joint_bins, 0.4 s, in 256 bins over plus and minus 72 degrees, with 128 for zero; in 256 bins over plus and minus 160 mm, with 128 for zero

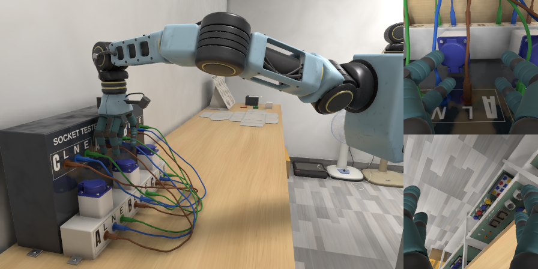R joints 146 68 -120 127 118 -97 -35, 345 -248 276, 0 0 -100, 0 100 0, 112, tips 19 -66 131, 19 66 131, -19 66 131, -19 -66 131. L joints 33 113 -48 71 112 -85 -67, 272 690 196, -1 -1 -100, -85 53 0, 65, tips 19 43 132, 19 -38 132, -19 -27 130, -19 40 131. Torso joints 664. Base. Camera -476 690 416, 93 -27 -26, -28 -96 0

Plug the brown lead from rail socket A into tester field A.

128 128 128 128 128 128 128 255 128 128 128 128 128 128 128 128 128 128 128 128 147 161 116 182 132 143 151 230 128 127 129 128 128 129 128 122 127 128 129 128 128 128 128 128
